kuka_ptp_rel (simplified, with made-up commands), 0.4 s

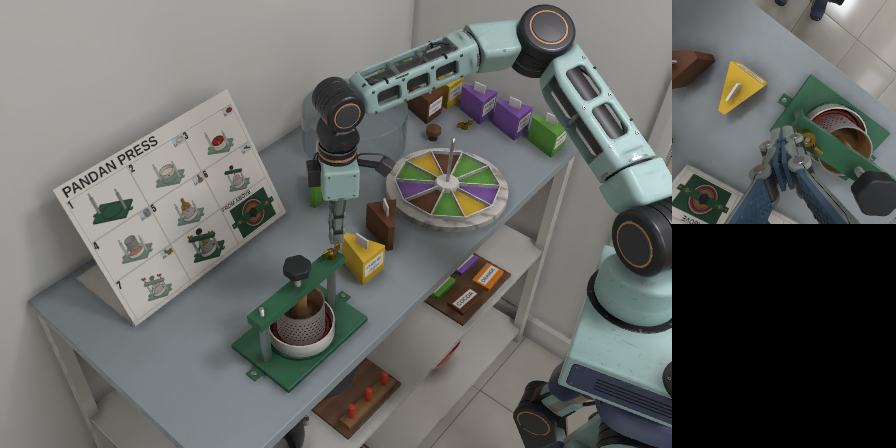R joints 40 62 82 95 -63 80 16, 541 75 1028, 1 0 -100, -58 82 -1, 0. Torso joints 409. Base. Camera 125 907 1941, 32 -65 -69, -89 -45 0

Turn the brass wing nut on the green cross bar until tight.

PTP_REL {A1 -0.42, A2 -0.83, A3 2.02, A4 5.47, A5 0.14, A6 -0.51, A7 0.66}
